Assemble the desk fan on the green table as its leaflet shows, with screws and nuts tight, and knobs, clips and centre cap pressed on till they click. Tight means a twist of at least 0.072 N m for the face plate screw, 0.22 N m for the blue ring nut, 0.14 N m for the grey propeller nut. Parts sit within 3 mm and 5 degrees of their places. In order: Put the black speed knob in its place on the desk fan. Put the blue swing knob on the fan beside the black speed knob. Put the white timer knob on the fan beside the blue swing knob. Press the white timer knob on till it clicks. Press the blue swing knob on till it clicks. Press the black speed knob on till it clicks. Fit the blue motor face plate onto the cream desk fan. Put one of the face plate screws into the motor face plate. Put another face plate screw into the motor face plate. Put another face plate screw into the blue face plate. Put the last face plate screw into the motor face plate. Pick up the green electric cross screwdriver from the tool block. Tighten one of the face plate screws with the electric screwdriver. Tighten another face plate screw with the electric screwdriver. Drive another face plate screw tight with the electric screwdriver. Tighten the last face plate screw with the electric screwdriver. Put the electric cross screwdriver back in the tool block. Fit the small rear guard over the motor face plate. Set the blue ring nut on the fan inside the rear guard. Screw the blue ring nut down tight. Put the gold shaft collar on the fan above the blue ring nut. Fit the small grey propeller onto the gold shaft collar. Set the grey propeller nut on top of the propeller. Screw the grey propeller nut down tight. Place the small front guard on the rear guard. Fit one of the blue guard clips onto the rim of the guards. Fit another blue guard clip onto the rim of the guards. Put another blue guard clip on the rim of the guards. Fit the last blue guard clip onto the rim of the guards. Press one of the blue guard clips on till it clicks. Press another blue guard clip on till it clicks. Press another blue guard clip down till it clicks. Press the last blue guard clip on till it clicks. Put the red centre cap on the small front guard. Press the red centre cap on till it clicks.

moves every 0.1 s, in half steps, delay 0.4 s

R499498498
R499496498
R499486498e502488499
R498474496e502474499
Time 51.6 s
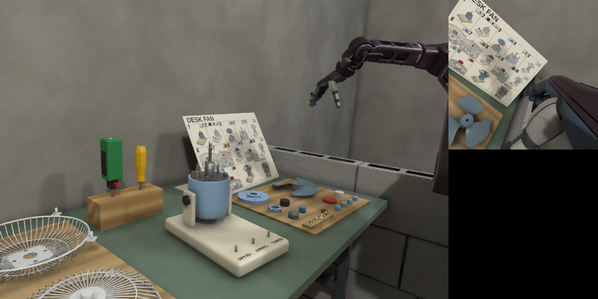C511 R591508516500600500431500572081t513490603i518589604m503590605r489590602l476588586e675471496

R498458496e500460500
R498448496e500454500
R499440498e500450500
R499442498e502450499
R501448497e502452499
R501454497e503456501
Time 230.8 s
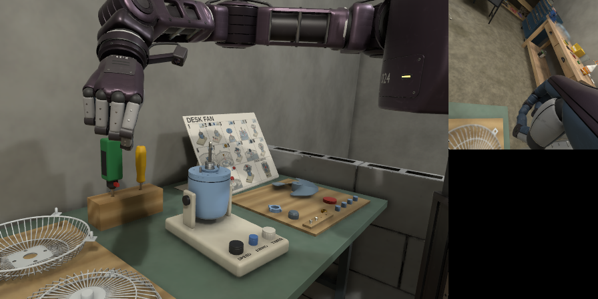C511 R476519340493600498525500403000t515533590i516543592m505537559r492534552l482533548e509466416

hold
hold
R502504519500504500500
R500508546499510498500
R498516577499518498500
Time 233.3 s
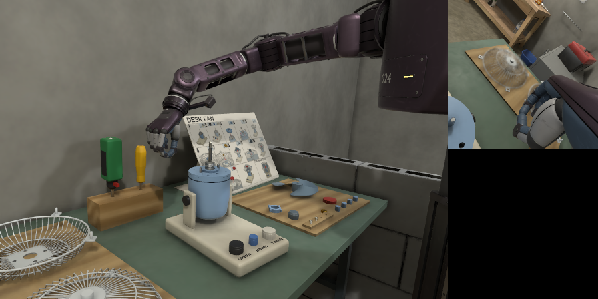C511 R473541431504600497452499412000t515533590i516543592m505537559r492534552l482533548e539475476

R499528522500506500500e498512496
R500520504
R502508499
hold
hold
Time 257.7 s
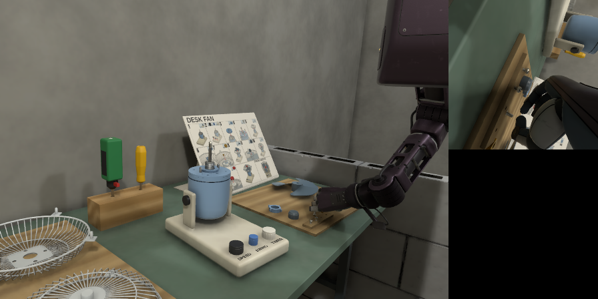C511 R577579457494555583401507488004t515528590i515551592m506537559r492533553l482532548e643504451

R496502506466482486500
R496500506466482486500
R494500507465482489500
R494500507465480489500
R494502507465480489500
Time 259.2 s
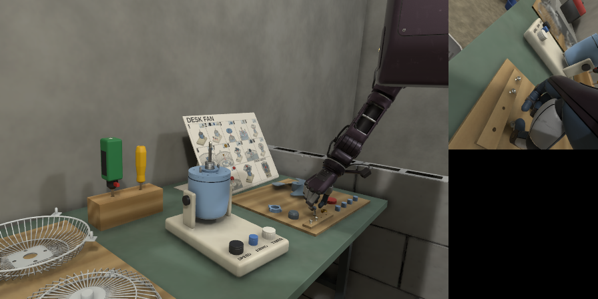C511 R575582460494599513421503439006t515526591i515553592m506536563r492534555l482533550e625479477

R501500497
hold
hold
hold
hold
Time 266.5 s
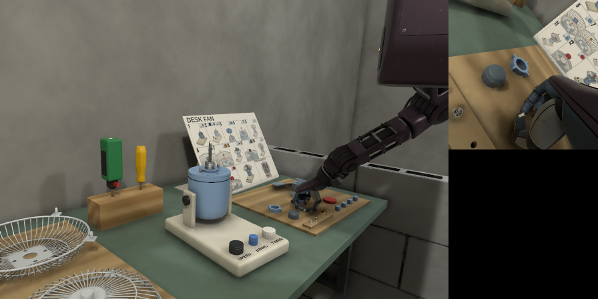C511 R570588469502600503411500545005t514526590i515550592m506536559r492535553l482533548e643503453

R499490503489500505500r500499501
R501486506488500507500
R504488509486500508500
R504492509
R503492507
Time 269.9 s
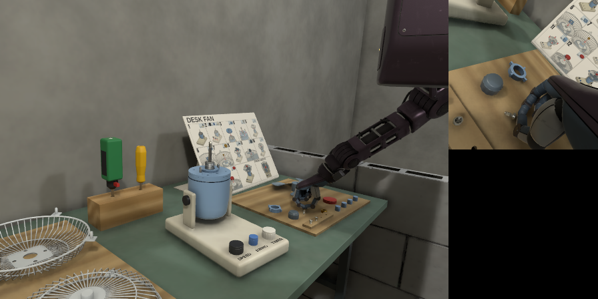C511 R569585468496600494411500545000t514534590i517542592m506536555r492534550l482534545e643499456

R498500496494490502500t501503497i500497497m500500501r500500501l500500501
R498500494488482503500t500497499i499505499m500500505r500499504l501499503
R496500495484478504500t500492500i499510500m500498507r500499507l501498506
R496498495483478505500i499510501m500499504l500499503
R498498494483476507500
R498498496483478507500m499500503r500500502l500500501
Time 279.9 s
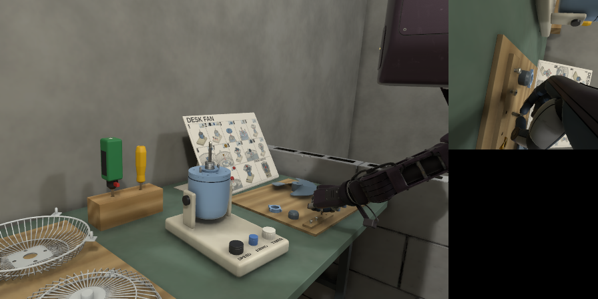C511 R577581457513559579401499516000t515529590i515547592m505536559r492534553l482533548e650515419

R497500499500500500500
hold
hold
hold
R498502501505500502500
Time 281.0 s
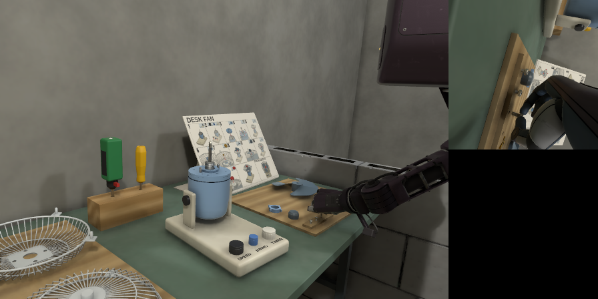C511 R578582457512552585401497515000t515529590i515547592m505536559r492534553l482533548e648517416

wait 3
R498502501
hold
hold
R497502499
hold
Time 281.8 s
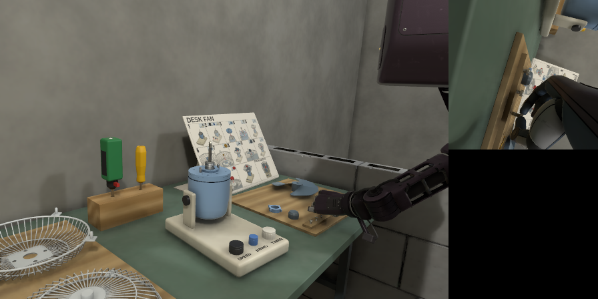C511 R578582457510548587401494515000t515529590i515547592m505536559r492534553l482533548e647517416

R497502499
hold
R497502499
hold
hold
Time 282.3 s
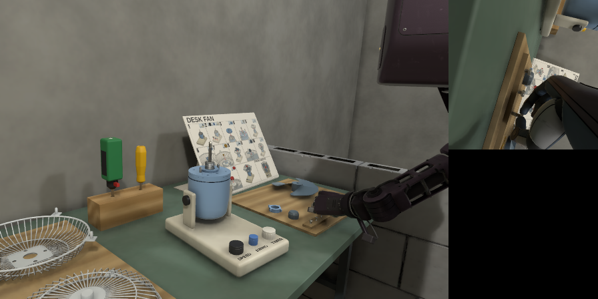C511 R577583457510548587401494515000t515529590i515547592m505536559r492534553l482533548e647518416

hold
hold
R498502501
hold
R497500499
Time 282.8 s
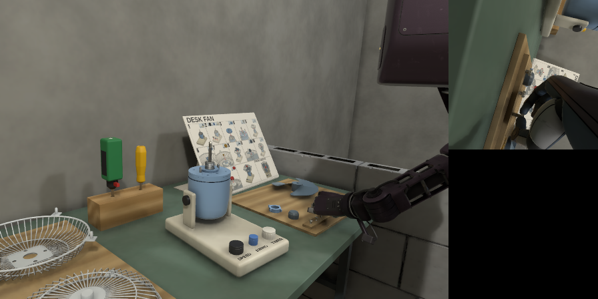C511 R577583457510548587401494515000t514529590i515547592m505536559r492534553l482533548e647518416

Ri500498498
hold
R498500501
hold
hold
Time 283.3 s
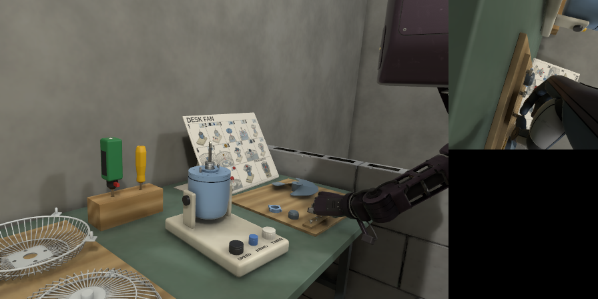C511 R577583457510548587401494515000t515529590i515547592m505536559r492534553l482533548e647518416

R499500498
hold
R500498496
R500498496
R498500496
hold
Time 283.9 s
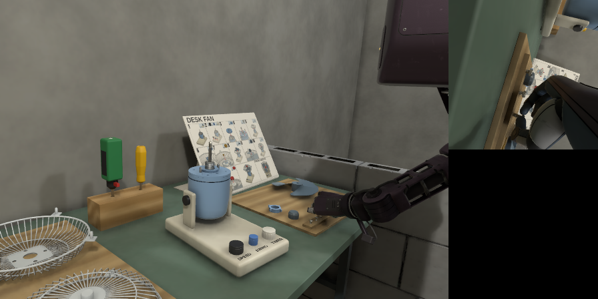C511 R577583457510548587401494515000t515529590i516547591m505536559r492534553l482533548e647518416

R497500499
hold
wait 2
R497500499
hold
R497502499
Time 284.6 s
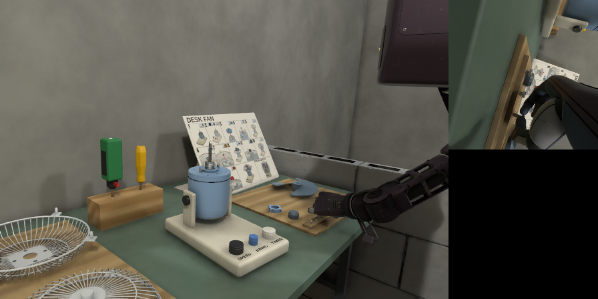C511 R578583456510548587401494515000t515529590i516547591m505536559r492534553l482533548e647518416

hold
hold
hold
hold
hold
R499502498
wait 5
R497500499
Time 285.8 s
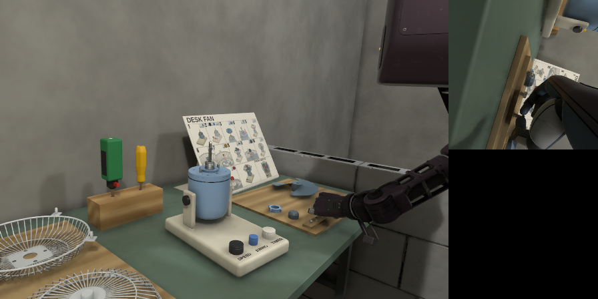C511 R578583456510548587401494515000t515529590i516547591m505536559r492534553l482533548e647518415

hold
Ri500499500
hold
hold
R497502499
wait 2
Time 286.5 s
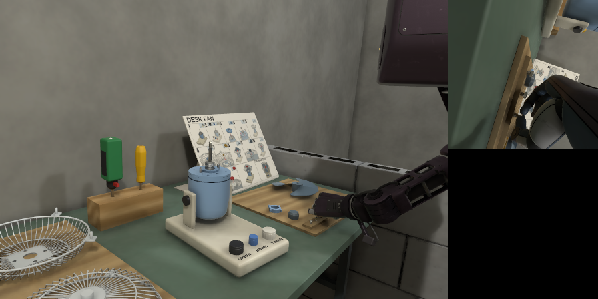C511 R578583456510548587401494515000t515529590i516547591m505536559r492534553l482533548e647518415

hold
hold
R499502498
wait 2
Rt500502500
hold
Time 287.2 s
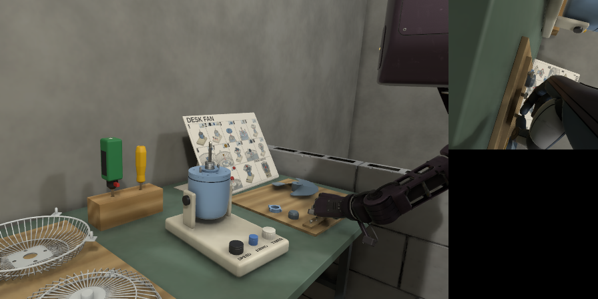C511 R578584456510548587401494515000t515529590i515547592m505536559r492534553l482533548e647518415

hold
Rt500501500
Rt500500499i500500499
Rt500497500i500502500
Rt500495500i499505500
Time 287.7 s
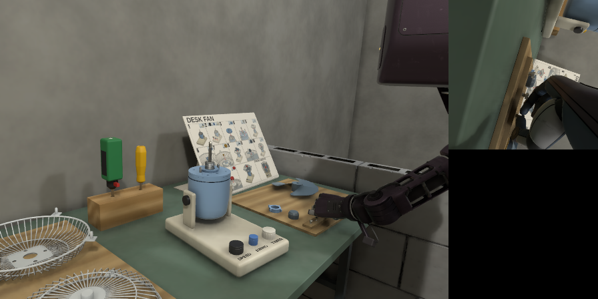C511 R578584456510548587401494515000t515530590i515547592m505536559r492534553l482533548e647518415

Rt500494500i499508500m500500501r500500501l500500501
Rt500497500i499506500m500500502
Rr500500502
Rm500500502l501500501
hold
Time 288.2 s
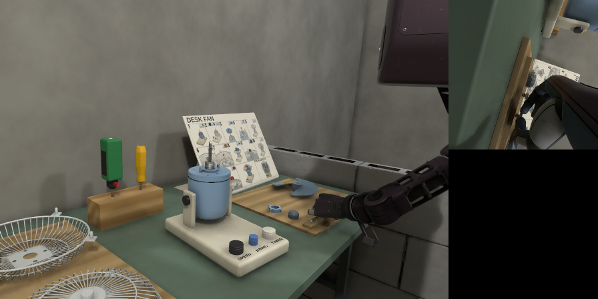C511 R578584456510548587401494515004t515527590i515550592m505536559r492534553l482533548e647518415

hold
R498492501t500502499i500498499
R497482499m500501499r500500499l500500499
R497470499498500501500t500501500m500501500r499500500l500500501
R497464499494500501500m500500499r500500499l500500499
R498466501482502503500m500500499r500500499
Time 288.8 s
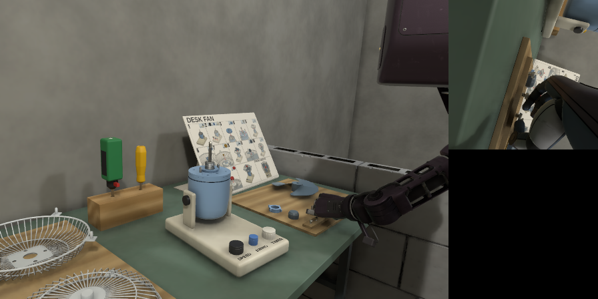C511 R578584456510548587401494515009t514525590i514555592m505536562r492534555l482533550e647518415

R499474503467504505500m500500498r500500498l500500498
R496484502459504506500t500501500
R496490502457504507500t500500501i500500501m500500502r500500502l500500501
R496494502457504507500m500500502r500500502
R499494503457504507500t500499500
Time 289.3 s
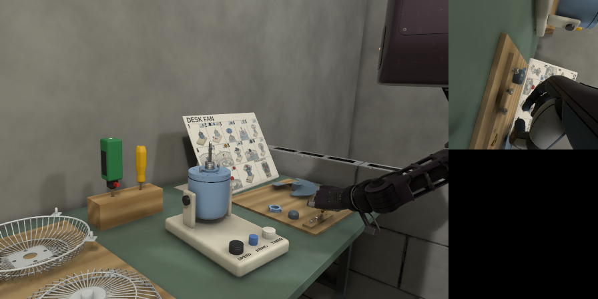C511 R578577456510555583402493517007t514526590i515553591m505536560r492534554l482533549e652514417

R497494503457504507500m500500501l500500501
R497496503455504506500e505462574
R496496502455504506500
R499496503455504506500
R499496503457504507500
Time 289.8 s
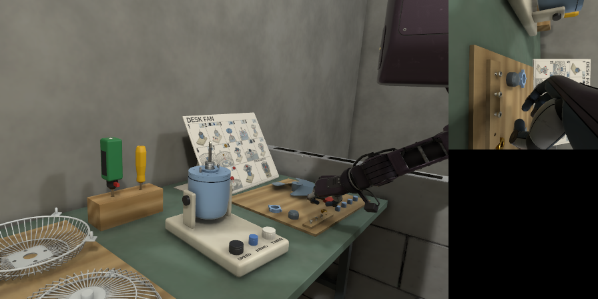C511 R578576456508581559403494522007t514526591i515553592m505537561r492534555l482533549e655507428

R499498503459504506500
R499500503463504505500
R497504503469504504500
R497514503477502503500
R498524501488502503500
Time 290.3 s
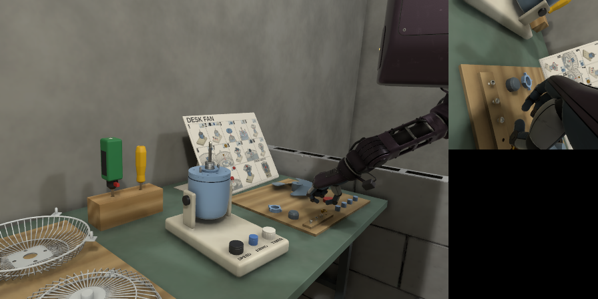C511 R577576455505596526404497526007t514525590i515553592m505536562r492534555l482533550e655498444

R499520498
hold
hold
hold
R498512501
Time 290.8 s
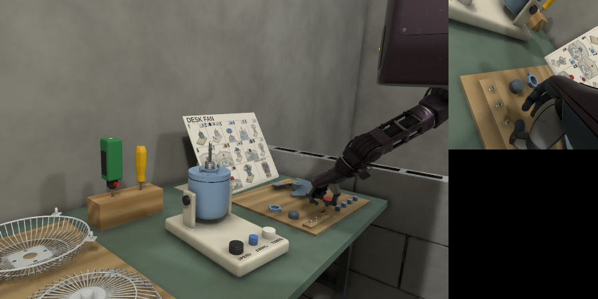C511 R577579455502600507404500529007t514525590i515553592m505536562r492534555l482533550e653496449

R499524503
R499530503
R500526500499500498500
R499516498
hold
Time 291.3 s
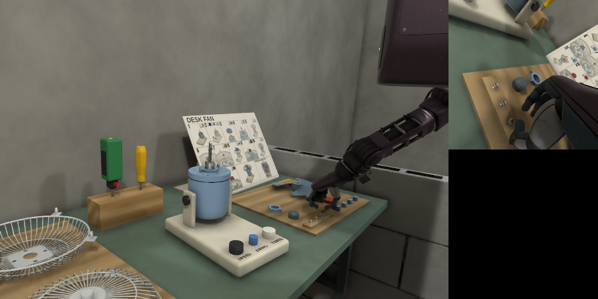C511 R577581456502600507404499529007t514525590i515553592m505536562r492534555l482533550e652497448

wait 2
Rt500505500i500495500
hold
Rt500504500i501495500
Rt500502500i501495500
Rt500502500i501495500
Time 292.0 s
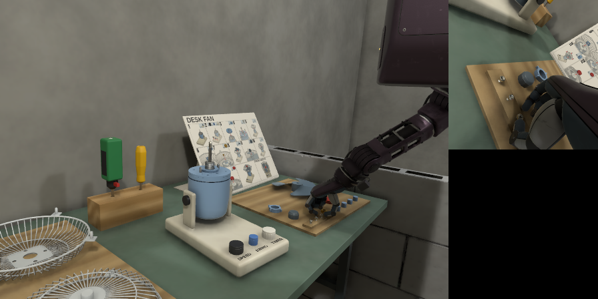C511 R578585456502600507404500529007t514525590i515553592m505536562r492534555l482533550e651499447

Rt500498500i500499500
Rt500499499i500499499m500500499r500500499l500500499
Rm500500498
Rt500503499i500497499r500500498l500500498
R497500499m500500498
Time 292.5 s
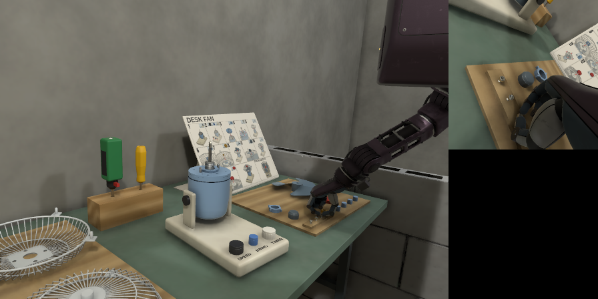C511 R577585456502600507404500529000t514530591i516547593m505536562r492534555l482533550e651499447

hold
R497498499r500501499
hold
R498496501
hold
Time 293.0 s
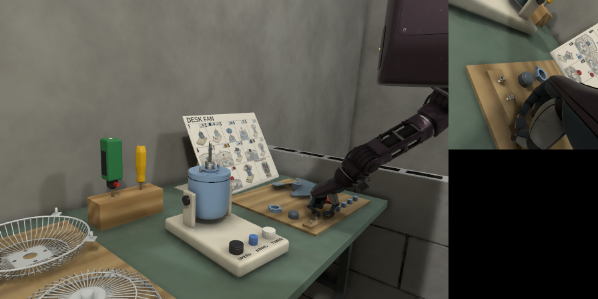C511 R577585456502600507404500529000t514529590i516546592m505536560r492534553l482533548e651499447

hold
hold
R499498498
hold
hold
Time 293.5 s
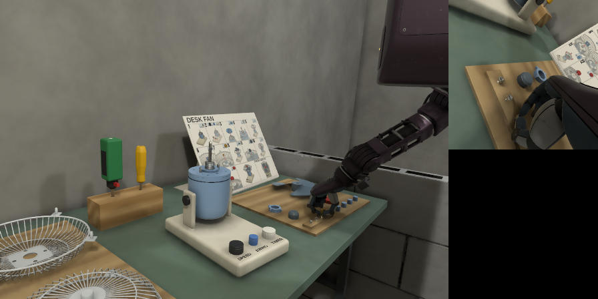C511 R577584456502600507404500529000t514529591i516546592m505536559r492534552l482533548e651499448

R497498499
hold
R497496499
hold
hold
hold
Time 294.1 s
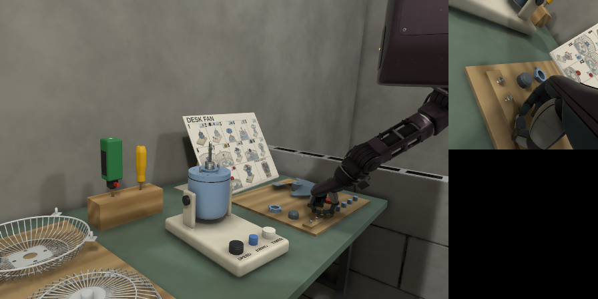C511 R577584456502600507404500529000t514529591i516546592m505536559r492534552l482533548e651499448

hold
hold
R497500499
hold
hold
R497500499
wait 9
R497496499
R497488499
R497472499
R493458499500498500500
R465440495500488500500
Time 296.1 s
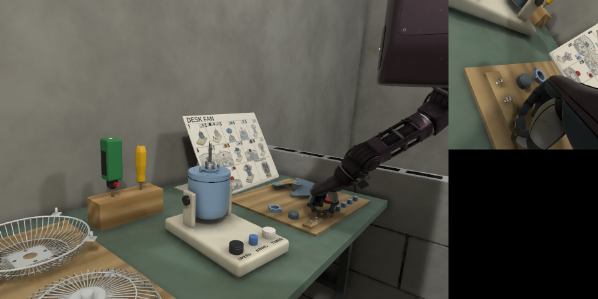C511 R577583456502600507404500529000t514529591i516546592m505536559r492534552l482533548e651498448

R437428490500476500500
R411426486500466500500
R400428484500462500500
R394432482500460500500
R393432483500458500500
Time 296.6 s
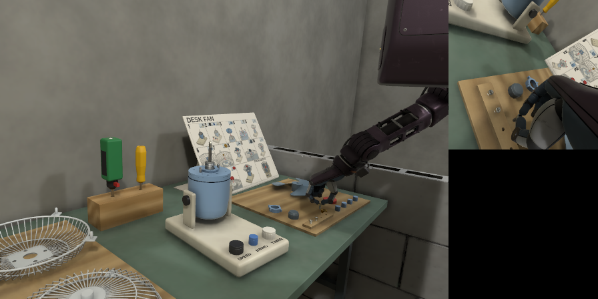C511 R572573455502600507403500523000t514529591i516546592m505536559r492534552l482533548e650493455

R394432482498458501500
R394432482498458501500
R396432479498460501500
R395430477500460500500
R398428474500460500500
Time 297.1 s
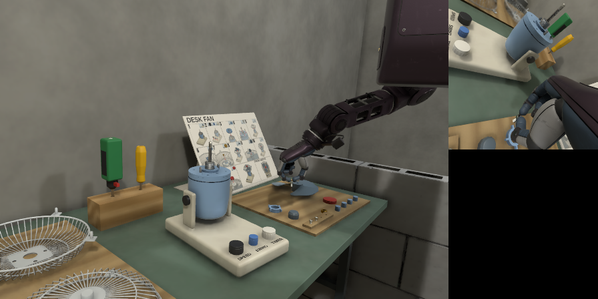C511 R548556451500600508400500490000t514529591i516546592m505536559r492534552l482533548e632492469

R399426471500460500500
R402426470498460501500
R403424467498460501500
R407422466500462500500
R407422461500462500500e379472497
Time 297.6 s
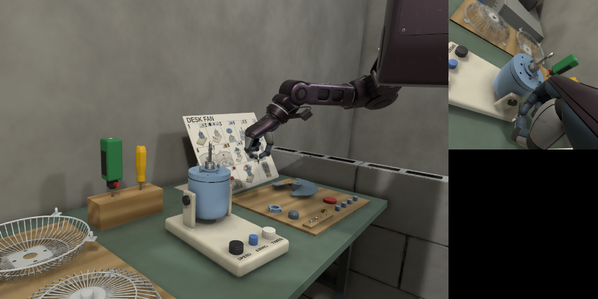C511 R524540446497600507409500459000t514529590i516545592m505536559r492534552l482533548e609497473

R409428460500462500500e380448499
R407440461500460500500e386432498
R415478464501460502500e399446487
R426520469501460502500
R452568479499468503500
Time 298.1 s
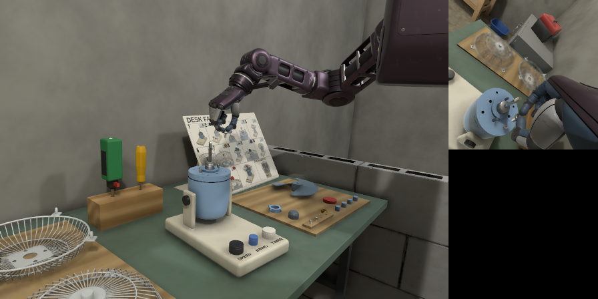C511 R502522438496600505427500432000t514529590i516545592m505536559r492534552l482533548e580492473

R476594489500476500500
R494600496500484500500
R501588497501490502500
R503568497501494502500
R503548497501496502500
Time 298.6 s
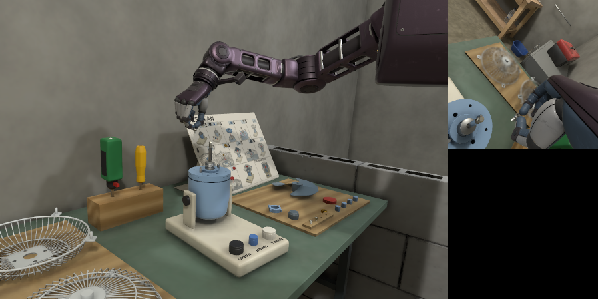C511 R486529433494600503449500414000t514530590i516545592m505536559r492534552l482533548e563489467

R500524496
hold
hold
R501500497502500499500
hold
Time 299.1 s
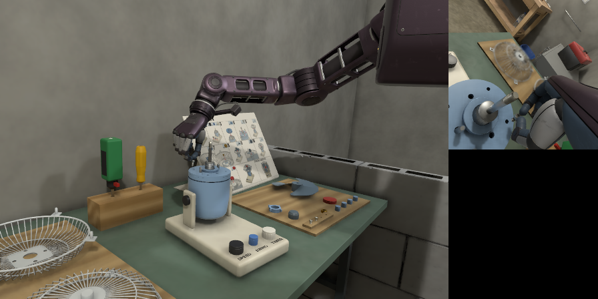C511 R486544432494600503455500411000t514530590i516545592m505536559r492534552l482533548e562496463

hold
R501498502493500494500
R502498504485500491500
R502500504481500486500
R502502504481500486500
hold
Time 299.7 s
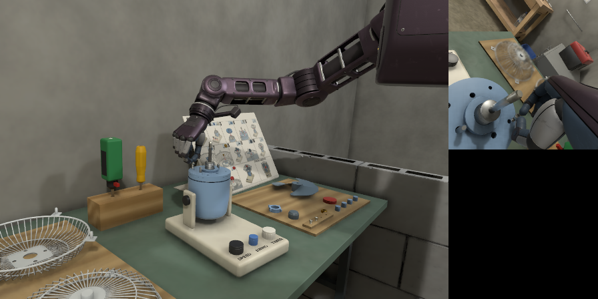C511 R486544432494600503455500411000t514530590i516545592m505536559r492534552l482533548e562496463

R500500500494500496500
hold
hold
hold
hold
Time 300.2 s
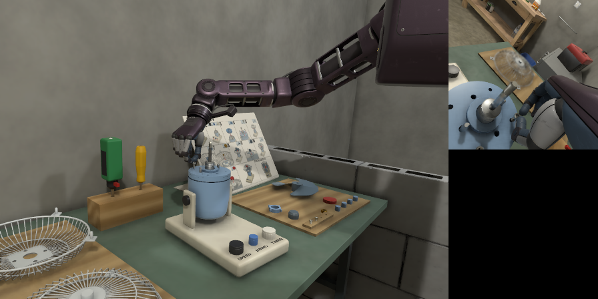C511 R487545433503600491454493411000t514530590i516545592m505536559r492534552l482533548e559496461

hold
R503498497
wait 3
R500500496
R500502496
R498502496
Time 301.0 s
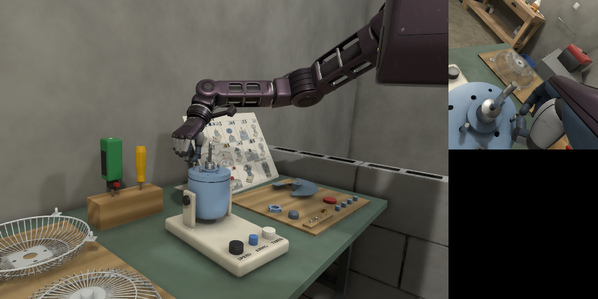C511 R487545433503599490454493411000t514530590i516545592m505536559r492534552l482533548e559496461

R499506498
R499506498
R501508497
R501508497
R501508497
R499506498
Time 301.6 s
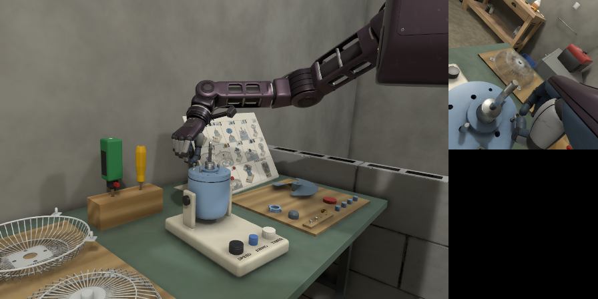C511 R487546433503599490454493411000t514530590i516545592m505536559r492534552l482533548e559496460

Ri500498499
hold
Ri500499500
Rt500501500
hold
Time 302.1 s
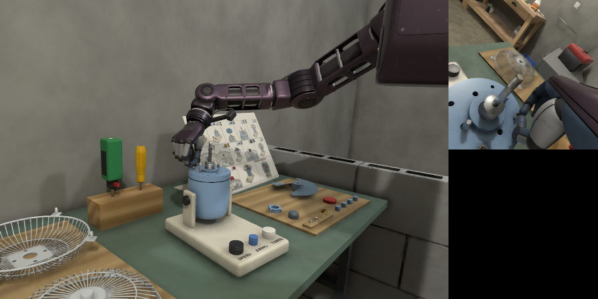C511 R487547433503599490454493411000t514531590i516543591m505536559r492534552l482533548e559497459

Ri500499500
R501496497
R501494497t500501500
R501492497
R501490497
R501486497
R499486498i500498500
hold
Rt500501500i500498499
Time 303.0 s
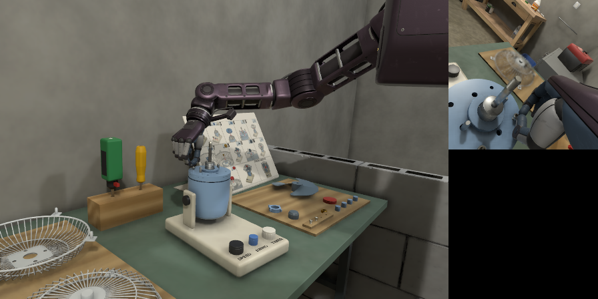C511 R487546433503599490454493411000t514532590i516543591m505536559r492534552l482533548e559497460

Rt500502500
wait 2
R501482497500502500500t500500499i500500499
R503458497503506501500t500497500i499505500m500500502r500500501l501500501
R501424497503510503500t500494500i499510500r500500502
R503398497505516502500t501494500i499510500e516456539
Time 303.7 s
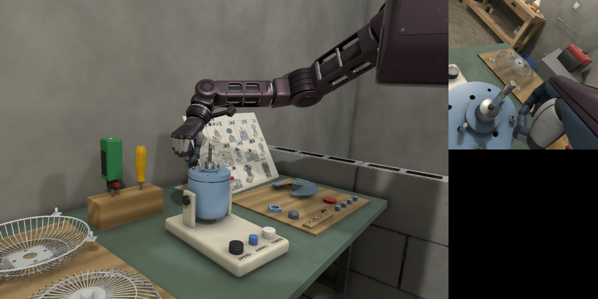C511 R487545433503599490454493411000t514533590i516542591m505536559r492534552l482533548e559496460

R514386498505522502500t500495500m500500502r500500502l500500502e526440552
R531392502508530503500e544438557
R558430508509536505500l500500501
R581480511509538505500r500499501
R599530512509538505500e613518535
